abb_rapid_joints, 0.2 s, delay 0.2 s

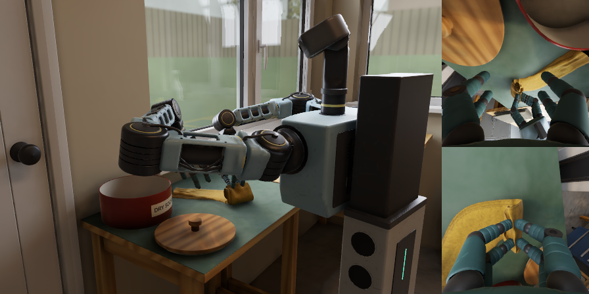R joints 100 11 -100 87 124 -84 -93, 367 46 62, -38 10 -92, -89 24 39, 0, tips 18 -10 128, 19 7 128, -19 9 129, -19 -8 128. L joints 116 72 -105 120 120 -82 -145, 383 205 121, -8 -37 -93, 98 -20 -1, 81, tips 19 48 131, 19 -48 131, -19 -48 131, -19 48 131. Torso joints 547. Base. Camera -448 830 466, 73 -64 -24, -66 -75 -1
T_ROB_R: MoveAbsJ [100.2,10.9,-99.8,86.9,123.6,-83.6,-93.4], vmax, fine, tool0;
T_ROB_R: g_MoveTo 0.4;
T_ROB_R: Set_thumb [18.1,-10.0,128.2];
T_ROB_R: Set_index [18.6,6.6,127.7];
T_ROB_R: Set_middle [-18.6,9.1,128.8];
T_ROB_R: Set_ring [-18.6,-7.9,128.0];
T_ROB_L: MoveAbsJ [116.1,72.1,-105.4,119.8,119.8,-81.7,-145.2], vmax, fine, tool0;
T_ROB_L: g_MoveTo 80.6;
T_ROB_L: Set_thumb [18.8,48.4,130.9];
T_ROB_L: Set_index [18.6,-48.4,130.9];
T_ROB_L: Set_middle [-18.6,-48.0,130.8];
T_ROB_L: Set_ring [-18.6,47.9,130.8];
Set_torso [547.2];
Set_base [0.0,0.0,0.0];

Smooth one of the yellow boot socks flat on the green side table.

T_ROB_R: MoveAbsJ [92.8,7.2,-100.3,69.6,127.2,-89.9,-105.9], vmax, fine, tool0;
T_ROB_R: g_MoveTo 0.0;
T_ROB_R: Set_thumb [19.0,-3.4,125.2];
T_ROB_R: Set_index [18.6,-4.3,121.4];
T_ROB_R: Set_middle [-18.6,-4.2,121.4];
T_ROB_R: Set_ring [-18.6,4.3,121.5];
T_ROB_L: MoveAbsJ [116.2,72.2,-105.4,120.0,119.8,-81.7,-145.1], vmax, fine, tool0;
T_ROB_L: g_MoveTo 81.1;
T_ROB_L: Set_thumb [18.8,48.6,130.9];
T_ROB_L: Set_index [18.6,-48.8,130.9];
T_ROB_L: Set_middle [-18.6,-48.3,130.8];
T_ROB_L: Set_ring [-18.6,48.3,130.8];
